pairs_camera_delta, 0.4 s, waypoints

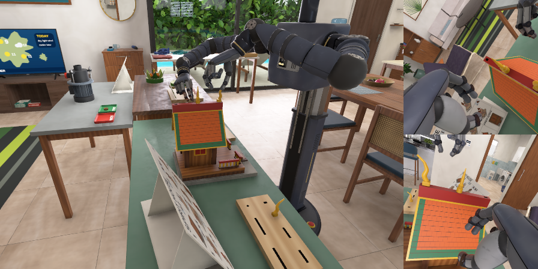R -53 -171 1117, 28 96 2, -23 9 -97, 38, tips 15 20 124, 24 73 126, 6 73 125, -10 40 66, -22 39 60. L 55 -175 859, -10 95 30, 99 12 -7, 24, tips 15 -28 124, 24 -67 125, 6 -67 125, -10 -40 66, -22 -39 59. Base. Camera 632, 1 -90 -44

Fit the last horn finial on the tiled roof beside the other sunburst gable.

R: position x=+0 y=+0 z=+0 grip=-1 thumb thumb_x=+0 thumb_y=-1 thumb_z=+0 index index_x=+0 index_y=-1 index_z=+0 ring ring_x=+0 ring_y=+0 ring_z=+0 little little_x=+0 little_y=+0 little_z=+0 | L: position x=+52 y=+52 z=-44 rotation rx=+0.0 ry=-22.3 rz=-13.0 grip=+3 thumb thumb_x=-1 thumb_y=+2 thumb_z=+0 index index_x=+0 index_y=-1 index_z=+1 middle middle_x=+0 middle_y=-1 middle_z=+0 ring ring_x=+0 ring_y=+0 ring_z=+0 little little_x=+0 little_y=+0 little_z=+0 | base forward=+0 left=+0 turn_left=+0.0
